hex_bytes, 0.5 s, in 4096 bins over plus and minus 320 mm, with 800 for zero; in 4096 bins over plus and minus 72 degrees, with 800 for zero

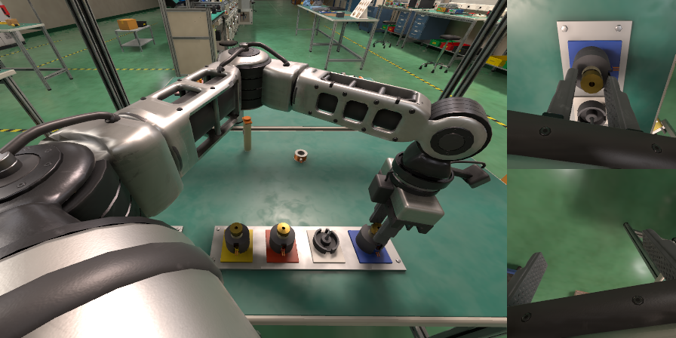R 435 125 -261, 0 100 1, -50 -1 87, 110. L 235 336 218, 0 100 0, -24 0 -97, 32. Base. Head 49 41. Camera 407, 0 66 75, 100 0 0

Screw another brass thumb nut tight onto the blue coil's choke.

8008008008008008000007FF7FE7FF7FD80142EB64800800800800800
